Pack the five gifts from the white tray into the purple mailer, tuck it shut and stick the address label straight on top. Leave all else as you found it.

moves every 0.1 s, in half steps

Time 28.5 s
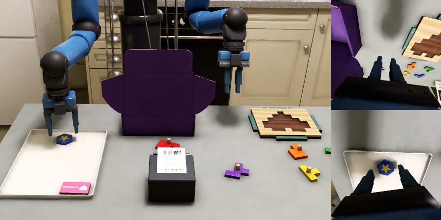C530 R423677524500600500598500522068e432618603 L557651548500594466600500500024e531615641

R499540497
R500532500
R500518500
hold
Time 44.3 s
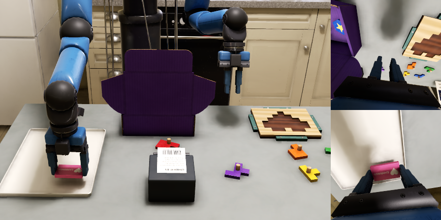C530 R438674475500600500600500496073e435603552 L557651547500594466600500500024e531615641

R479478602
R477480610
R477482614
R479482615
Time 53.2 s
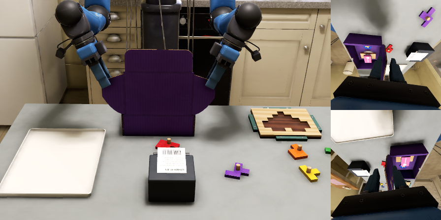C530 R460637532544588484501518598030e441612617 L534637532456589485499483402024e554612616

R529498501 L472498502
R510498501 L491498501
hold
hold
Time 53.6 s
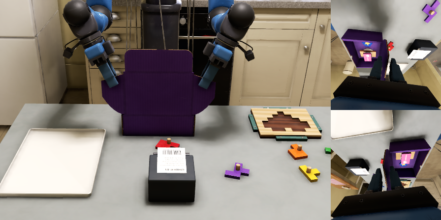C530 R464637532544589484501517598024e442612617 L530637532456589485499483402024e553612616

L500500500
hold
hold
R498500512500502500476 L500500513500496500476
R499500523501506498500 L499500523499494502500
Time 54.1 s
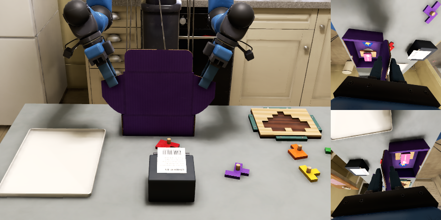C530 R464637534544588484502517598024e442612618 L530637533456588484501483401024e553612617

R500500527501506498500 L500500527499494502500
R500502527501512498500 L501500525499488502500
R501504523500536494500 L497504522500464506500
R505504518499564489500 L496506520501436511500
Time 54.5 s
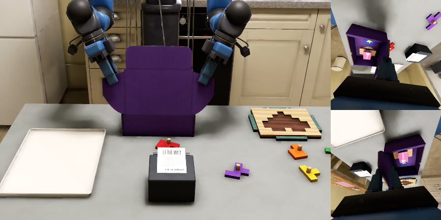C530 R464638539543587475523517596024e442615626 L530637538457587475522483404002e552615626

R509502519500580487500 L492504520500420513500
R511502520498586485500 L488504519500412515500
R516502517499588483500 L485504516502410515500
R517502514499590483500 L483504514502410515500
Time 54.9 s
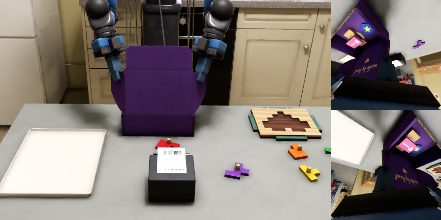C530 R467638543526583451578511561002e444618644 L528638542472582451578489438002e551618644

R518502510499582483500 L482504509502418515500
R517502505498574485500 L483504507500428513500
R515502505496560486500 L485504508499440510500
R512504508491548489500 L489506509493452508500
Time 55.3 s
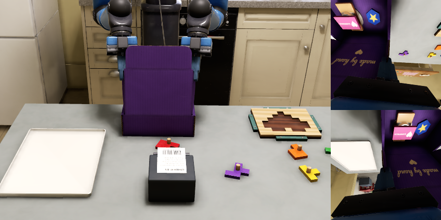C530 R470639545506580440599503514002e443618651 L524638544493579439599497485002e552618651

R509506513486536491500 L491510514487464509500
R507510519480524492500 L494512519481474507500
R503514524475514494500 L497516524475484505500
R502516528470508497500 L500520527472492502500
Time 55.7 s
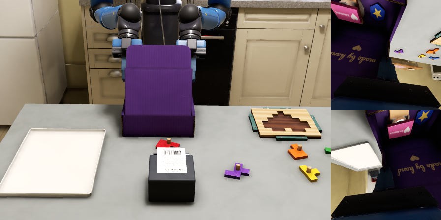C530 R471641549498568426600499497002e439617660 L523641548501567426600501502002e556617660

R499522529463504499500 L501526530466496500500
R499528531458502500500 L503530530460498500500
R497530529458500500500 L504532528460500500500
R497530524460500500500 L502532526463498499500
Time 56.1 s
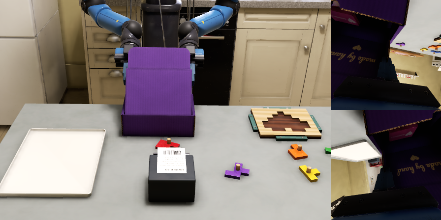C530 R471647555498542409600498497002e429614673 L523647554501542409600502502002e566614673

R498532520463502499500 L504534522465498500500
R497534516465502500500 L504536516466498500500
R498532514465502500500 L504534514466498500500
R498534514463502499500 L503536511464498501500
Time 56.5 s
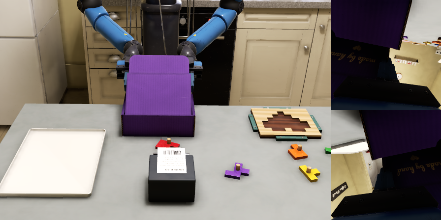C530 R471654559498515401600497498002e424613673 L523654558501515401600502501002e571613673

R498538512460502500500 L503540511462498501500
R500528506471500499500 L502528507470498501500
R500510500488500498500 L501512503
hold
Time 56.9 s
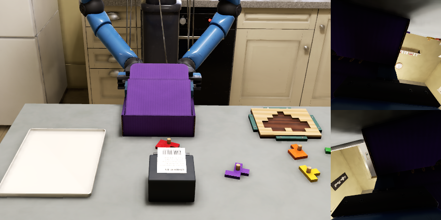C530 R471659560498498400600497498002e428615668 L523659560501498400600503501002e567615667

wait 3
R500498500
hold
L503500499
hold
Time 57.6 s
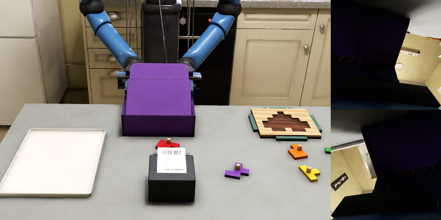C530 R471659560498499400600497498002e428615668 L523659560501498400600503501002e567615667

hold
R500498500498500499522 L502500501500500500540
L502500501500500500540
L502500501499500502540
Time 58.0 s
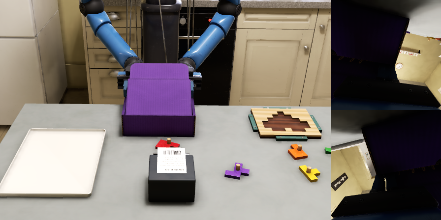C530 R471659560498498400600497498017e428615668 L523659560501498400600503501002e567615668

L500500500499500502540
L500500500500500500540
hold
hold
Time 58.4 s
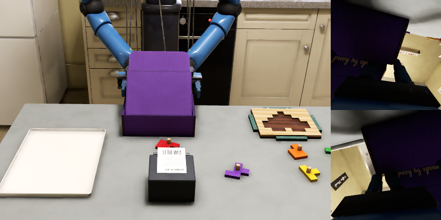C530 R471659560498498400600497498024e428615668 L523659560501498400600503501047e567615668

hold
R499498504506500500500 L499500502506500500500
R498498514525498501500 L500498513523502499500
R499498525539496502500 L501498525536504499500
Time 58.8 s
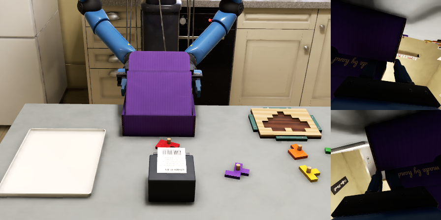C530 R471658562499510401600497499024e425614670 L524659561500510400600502500047e570614670

R501496532544496501500 L501496532542504498500
R502494534546494501500 L500494534545504497500
R502494534547494502500 L501494532547506498500
R501492536547494502500 L501496530546508500500
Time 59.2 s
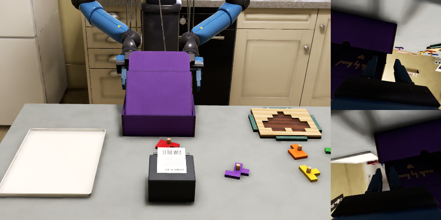C530 R471657569502543410600498502024e418610678 L524657569497542409600501497047e577610678

R506480548547490504500 L507494525542510498500
R514464563544484505500 L516490517540512500500
R524444570538480505500 L525488508533514502500
R531426570527478506500 L528484496526518504500
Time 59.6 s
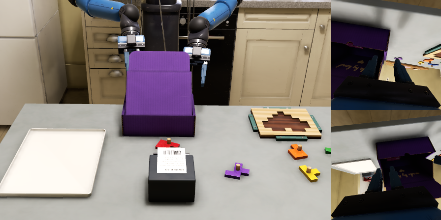C530 R475646583510568428599500514024e413607681 L528655572489565425599504489047e571608686

R540420548519478506500 L532482485521520506500
R551424511515482505500 L535482473519520508500
R562428481514486502500 L538484464518524510500
R573432460511488504500 L537490440521532513500
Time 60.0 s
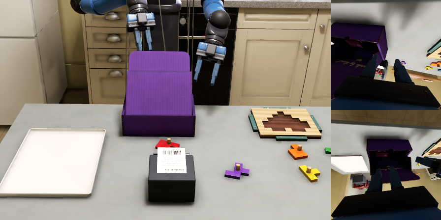C530 R487630585518576438596500527024e418612673 L536651565472574438595513473047e552612684

R575434446510488503500 L534500418527538515500
R566442447508490502500 L525508405529542515500
R551454457508492502500 L517514403531542516500
R528476477 L512514407529538513500
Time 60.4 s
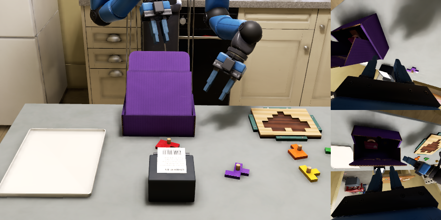C530 R500618574520580443594500534024e440618654 L541653544448579468580532450047e552618646

L510512413527536513500
R497498503 L504510426524532511500
L497510436519526508500
L493514441517524507500
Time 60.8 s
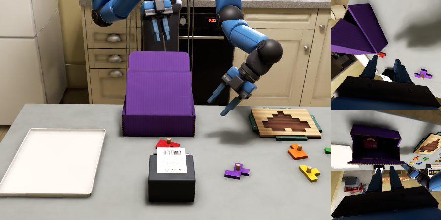C530 R500618575520580443594500534024e442618652 L542656528437578495564548440047e560610612

L468524446517520507500
L431534454513516506500
L405542469510512503500
L395542482506506502500
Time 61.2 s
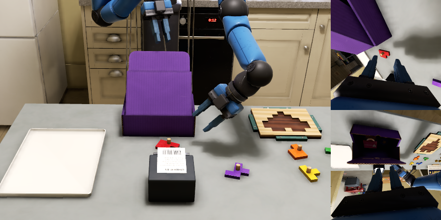C530 R500618574520580443594500534024e442618652 L526663519434574509554556437047e558596591

L401540497502502501500
L416538508
L442532518500500500500
L467522525
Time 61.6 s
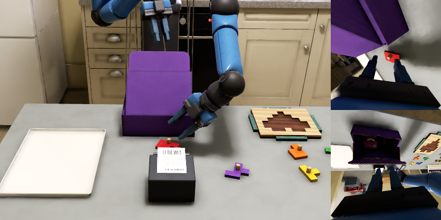C530 R500618574520580443594500534024e442618652 L510670521434574511553557437047e550592586

L485514521
L495506511
hold
hold
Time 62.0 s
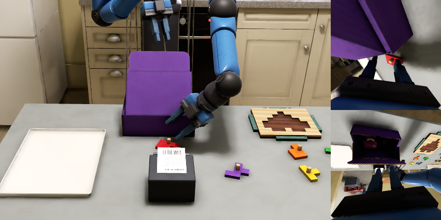C530 R500618574520580443594500534024e442618652 L509672523434574510554557437047e550596590

hold
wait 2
R501502503
hold
hold
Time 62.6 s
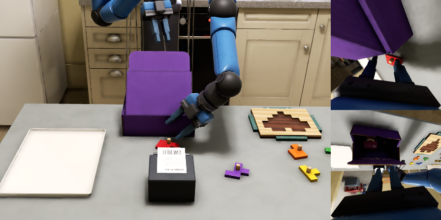C530 R500618575520580443594500534024e441618652 L509672523434574510554557437047e550596590

R500508494498500499476 L499500502
R499516489496500499500 L501500504
R500518487496500499500
R502518488496500499500 L501498504
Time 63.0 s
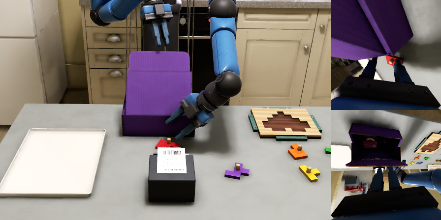C530 R500621573521579442594500534011e440618654 L509672523434574510554557437047e550596591

R501518490
R500516494
R499514496
R499518497
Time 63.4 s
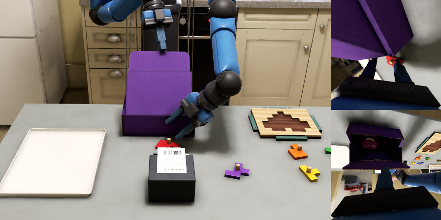C530 R500624571521578441594500534000e439618655 L509672524434574510554557437047e550597591

R499526504
R499536510498500499500
R500546515496500499500
R500554515492500498500
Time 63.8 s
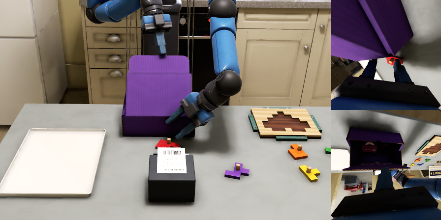C530 R500630575522577440594500534000e434617659 L509671523434574509554556437046e550597591

R501558509490500497500
R502560501490500497500
R502552488490500497500
R501544482490500497500
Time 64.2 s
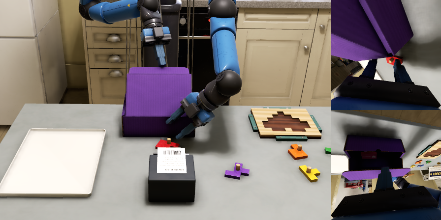C530 R500642576523573435594500534000e427616664 L509671523434574509554556437047e550597591

R501548482 L498502508
R500554485
R500548485504500501500
R499538483510500503500
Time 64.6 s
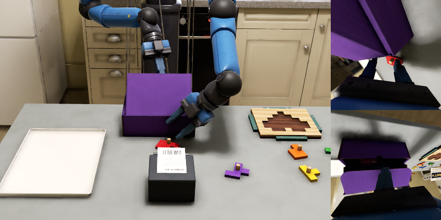C530 R500652573523572435594500534000e428616665 L509671523434574510554556437047e550597591

R500532481515500505500
R501526484517500505500
R500520485519500508500
R501518490520500508500
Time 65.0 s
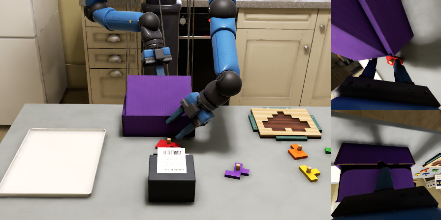C530 R500658570520580444594500534000e434617661 L509671523434574510554556437047e550597591

R502516494521500506500
R502516501519500506500
R501514504511500504500
R501514509506498502500
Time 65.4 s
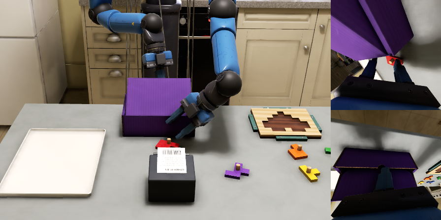C530 R500661569516587454594500533000e438618656 L509671523434574510554556437047e550597591

R500514513504498501500
R500510513
R501506509
hold
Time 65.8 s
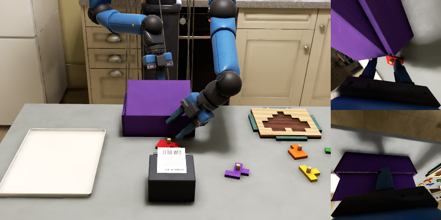C530 R500664572516588456594500534000e437618657 L509671524434574510554556437047e550597591

hold
hold
R497478510502496501500 L501490482503494503500
R493454517503490503500 L503478463506484508500
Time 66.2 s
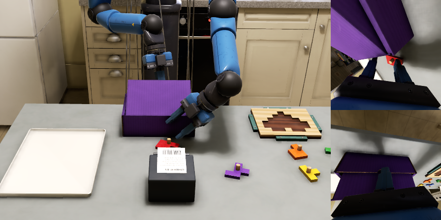C530 R500662573516588456594500535000e437618657 L509671522433573510554558439047e550595590

R479426506509474505500 L498476458510468514500
R470410489514462509500 L494486467513456519500
R473428458512464508500 L492490472514452523500
R478460435509472505500 L491490476513452525500
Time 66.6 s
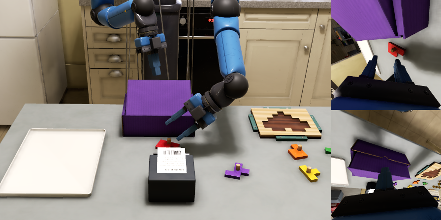C530 R495646570521592467583501555000e442618652 L508667514423563495560570462047e552596590

R484490430507480504500 L491490474514452523500
R489506440505484504500 L493492475514452523500
R493522475 L493492475514452523500
R496532507 L493492477514452523500
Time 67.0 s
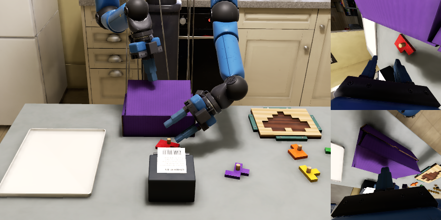C530 R492647558522594474576500565000e447618642 L506665508419551472555583492047e552602598

R499538523 L494490477514450523500
R500538521 L496490478514450523500
R499538516 L497490476514452523500
R499536510 L498494474514452523500
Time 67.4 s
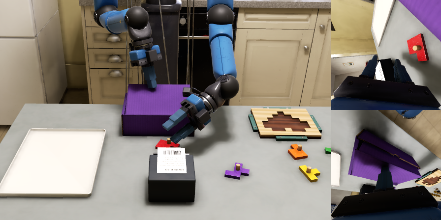C530 R492655562522594473576500565000e445618647 L505663503426542447537591520047e550608608

R500534506 L498494474514452523500
R500530506 L499494477514452523500
R501522504 L500494479512452523500
R499518502 L500494481512456521500
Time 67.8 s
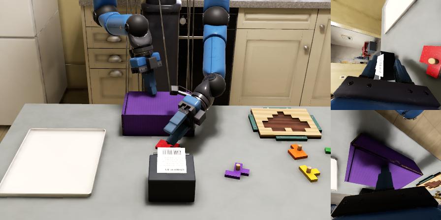C530 R492661563522594473576500565000e444618650 L505662498442537427510592539047e547611615

R499510502 L500496487507474513500
R499504502
L500502500500498500500
hold
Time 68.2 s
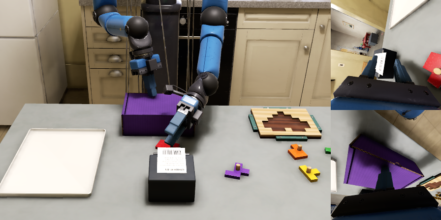C530 R492663563522594474576500565000e444618650 L505662496450536422500591542047e546611616

hold
hold
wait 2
L499498502
hold
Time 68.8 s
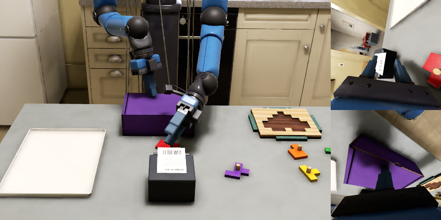C530 R492663563522594474576500565000e444618650 L505662496450536422500591542047e546612616

hold
hold
R495476496 L500498485
R485454489 L501498471
R458458466 L502498467
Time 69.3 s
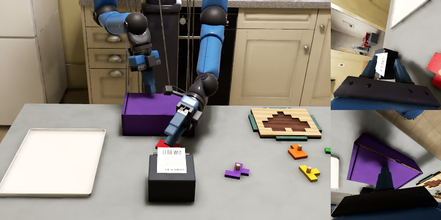C530 R490658563522594474576500565000e444618649 L505661493450536422500591542047e545610613

R430474447 L501500469
R417484437 L501500469
R415488436 L500500473
R427492446 L501500484
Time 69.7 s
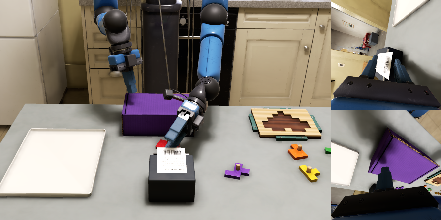C530 R474653550523594474576500565000e445618641 L505661487450536422500591542047e545606604

R441494459499502502500
R467496477
R490498493
R500498500
